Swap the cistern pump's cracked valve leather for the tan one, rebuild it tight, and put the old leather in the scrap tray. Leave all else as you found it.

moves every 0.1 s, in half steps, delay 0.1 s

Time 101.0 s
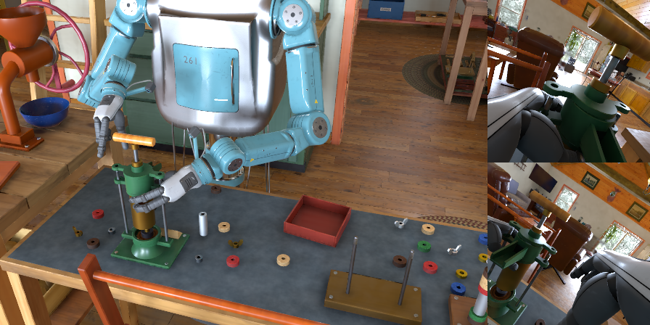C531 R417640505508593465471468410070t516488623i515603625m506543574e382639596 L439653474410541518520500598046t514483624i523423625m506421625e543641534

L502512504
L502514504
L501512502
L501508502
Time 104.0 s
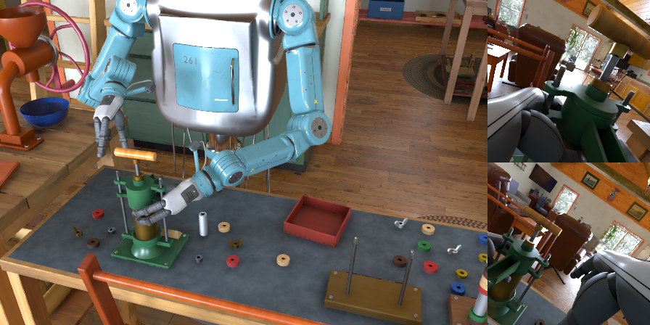C531 R417640505508593465471468410070t516488623i515603625m506543574e382639596 L439662474411542518520500598046t515483624i523423625m505421625e543641534

L501500502t504470492i499516497m500515495
Lt501491499i500505500m500505499
Lt500501500i500499500m500499500
Lt500501500i500499500m500499500
Lt501501500i500498500m500498500
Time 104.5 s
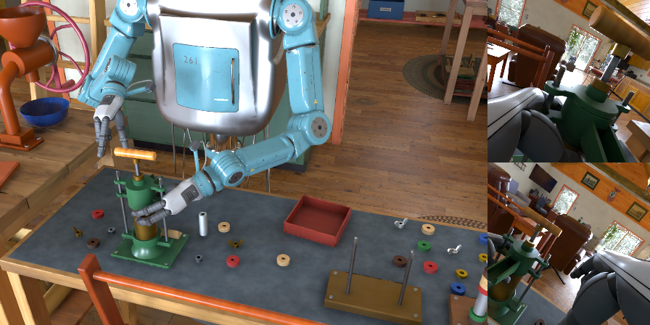C531 R417640505508593465471468410070t516488623i515603625m506543574e382639596 L439662474411542518520500598050t515485625i523421626m505420625e543641534

Lt501502500i500498500m500498500
Lt501507500i500494500m500494500
Lt500509500i500491500m501492500
Lt500506500i501493500m501494500
Lt500502500i501499500m501499500
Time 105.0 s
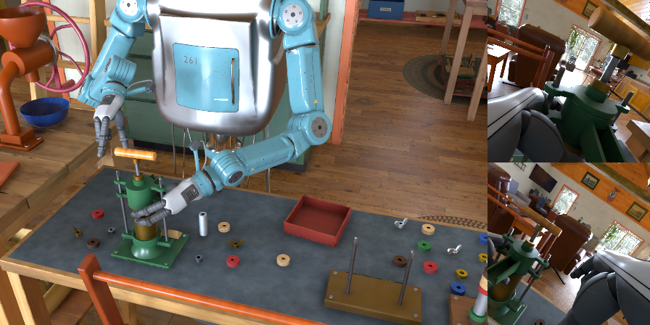C531 R417640505508593465471468410070t516488623i515603625m506543574e382639596 L439662474411542518520500598061t516491625i523415626m505414625e543641534

Lt500499500i501503500m500502500
L502502499501502502500i500503500m500503500
L504504498500504504500
L506500499500506509500
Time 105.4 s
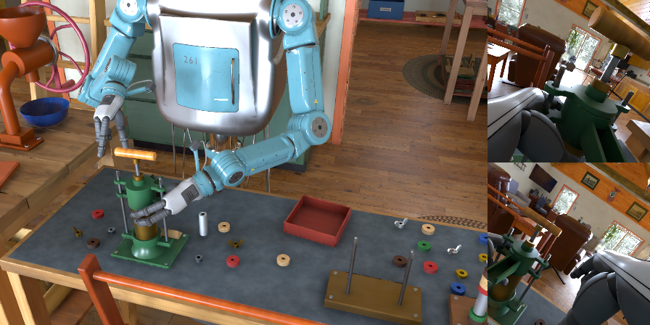C531 R417640505508593465471468410070t516488623i515603625m506543574e382639596 L439663474411542519521500598064t515492625i524414626m506413625e544641534

L513494495501506511500t500504500i500495500m500496500
L521490494503506510500t500509500i500491500m500492500
L529490490t500508500
L533490490502502504500
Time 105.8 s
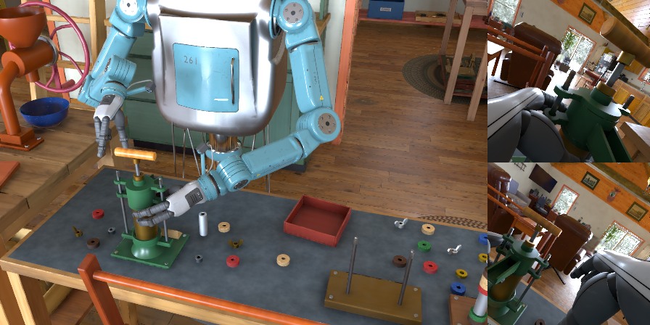C531 R417640505508593465471468410070t516488623i515603625m506543574e382639596 L441661474409535523525500597070t515495625i524410626m506411625e550636527

L538486492t500503500i500497500m500496500
L550480488t500508500i500492500m500492500
L560476485t500512498i500492499m500488500
L571472482i500492499
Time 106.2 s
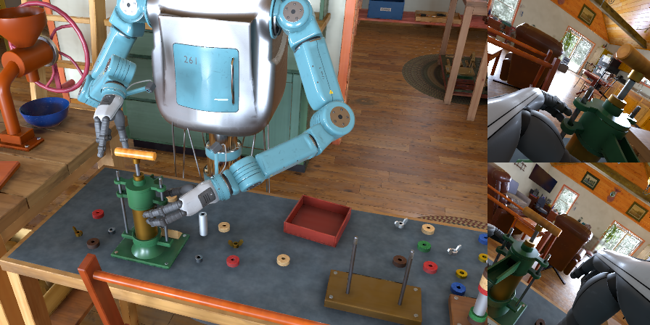C531 R417640505508593465471468410070t516488623i515603625m506543574e382639596 L450659471409534524525500597084t515503625i524403626m506404625e558631524

L572472484i500496499
L559476488
L540484491
L520492495
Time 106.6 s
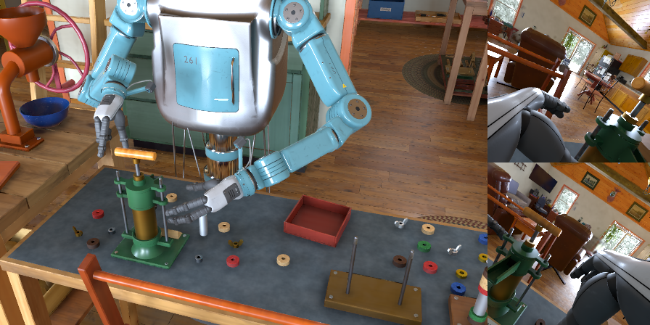C531 R417640505508593465471468410070t516488623i515603625m506543574e382639596 L464653468409534524525500597096t515512623i524395625m506394625e568627526

hold
hold
hold
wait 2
L499504498
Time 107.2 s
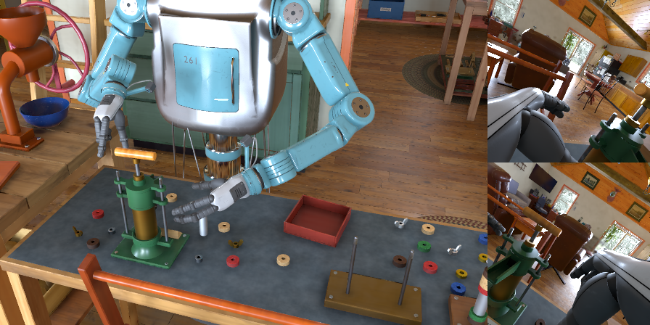C531 R417640505508593465471468410070t516488623i515603625m506543574e382639596 L466652467409534524526500597096t515512623i524394624m506394625e569627527

hold
hold
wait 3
Li498500500m499512500
Li495500499m499540490
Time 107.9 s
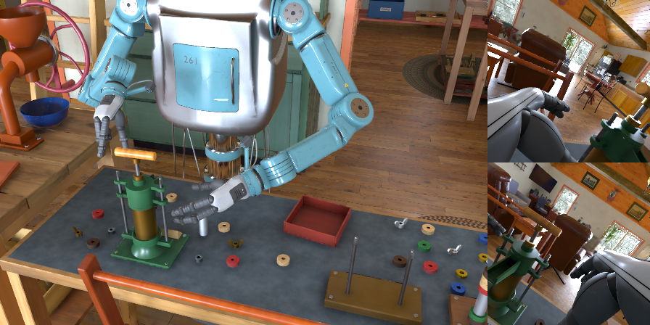C531 R417640505508593465471468410070t516488623i515603625m506543574e382639596 L466653467409534524526500597096t515512623i524394624m506394625e569627527

Li492500499m499557467
Lm501548452
Li496499500m501524459
Lm501507479
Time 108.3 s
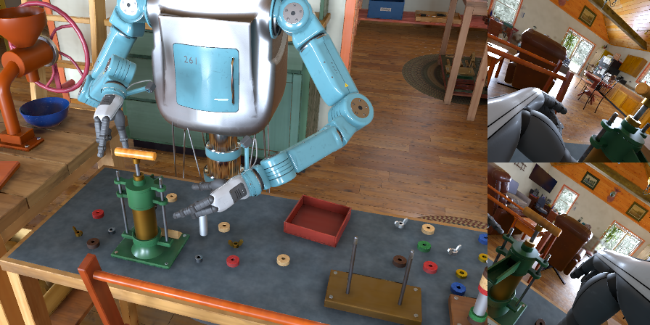C531 R417640505508593465471468410070t516488623i515603625m506543574e382639596 L466653467409534524526500597073t515512623i516394623m505454588e569627527

Lm500501493
hold
Lm500500499
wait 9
R500502500i500499500 L500500500499500498500t500497501i500504501
R496512497503502496500t499505501i500493501 L503506501499498494500t500488502i500511502
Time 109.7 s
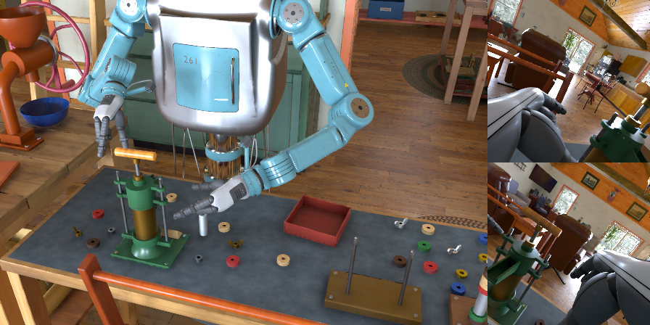C531 R417640505508593465471468410070t516488623i515603625m506543574e382639596 L466653467409534524526500597072t515512623i516394624m506456574e569627527

R492526493503504492500t499511501i500488500 L506514499499498489500t500483502i500516502
R485548488505508484500t499512501 L510524497498496483500t500485501i500514501
R477566485506510477500t500513500 L514532497495494476500t500489500i500511500
R473580482506512472500t500511500i500494499 L517540498495494471500t500490500i500510500
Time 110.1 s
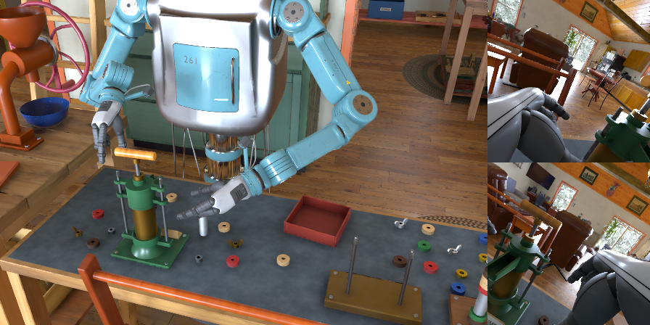C531 R415645504512593467467472410054t515498625i515590626m506543574e382639598 L467656466411541522524499597049t515497625i516409626m506456574e571624524

R472588480508512471500t500512500i500489500 L518544495494492467500t500487500i500510500
R471592479508514471500t500512500i500486500 L519546493495490464500t500489500i500511500
R471590479508514471500t500511500i500487500 L519546493494490465500t500491500i500511500
R474584480508514471500t500510500i500489500 L520548495494492465500t500491500i500505500
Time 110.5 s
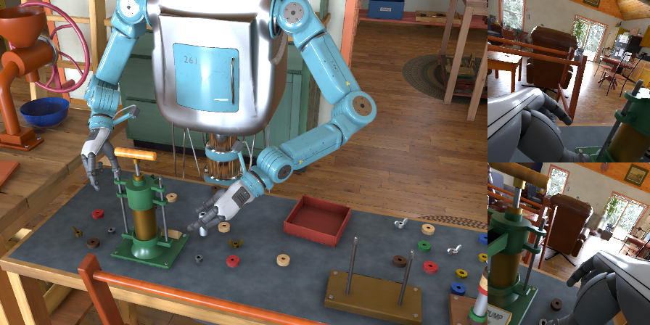C531 R410663500529591470454485412035t515511625i515580625m506543574e384641604 L471665465422561515518499598030t515485625i516422626m506456574e570627527

R476576483507512474500t500509500i500495500e503502496 L518546495494492467500t500498500i500506500
R482558487504508482500t500507500i500496500 L517544494495492469500t500497500i499504500
R489538492504506489500t500501499i500496499 L515540495496492470500t500497499i500506499
R496518496t501500500i500498500 L510530497495494478500t501486497i501514497m500500497e485508501
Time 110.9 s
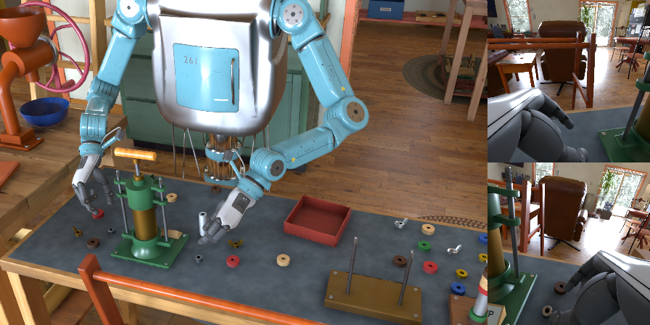C531 R405679496543585471445499416019t515523625i515571625m506543574e386642603 L476677464440579507511499599020t515478625i515430626m506457574e565632530

Rt500501500 L508520498496496484500t500498500i500500499m500499500
Rt501506499i501496499m500500499 Li499497500m500500501
Rt500501500i500500501m500500501 Lm500500502
Rt500503499i500496499m500501500
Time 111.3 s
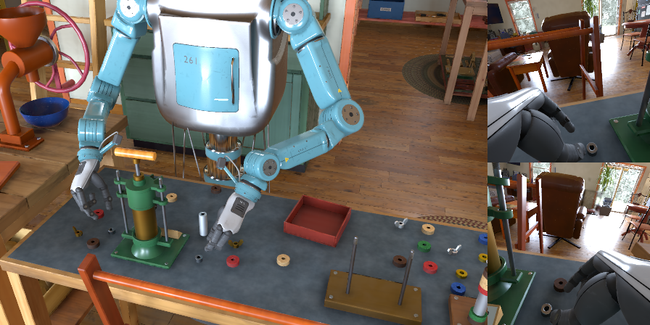C531 R405681496544585471444500417017t515524624i516569625m506543573e386642603 L478681463447585504509500600013t515473624i516434625m506456574e564632530

Rt499499501i499501501m500501501 Lt500501500
hold
Rt500499501
hold
R499500498
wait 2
